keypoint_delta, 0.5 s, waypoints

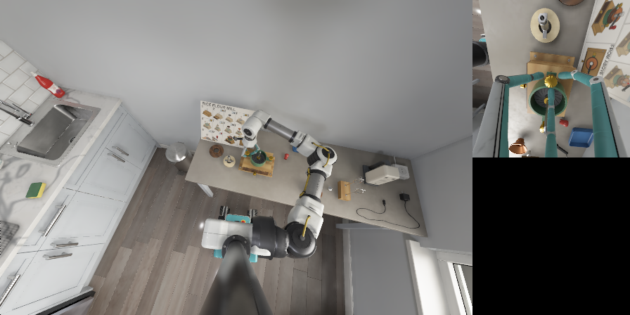R 72 936 449, 0 100 -1, 59 0 81, 36, tips 0 -25 199, 21 12 199, -21 12 200. Base. Camera 1078, 0 91 41, 100 0 0

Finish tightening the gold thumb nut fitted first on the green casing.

R500502500506500509493500491t500507500i494496500m505497500 B500500500
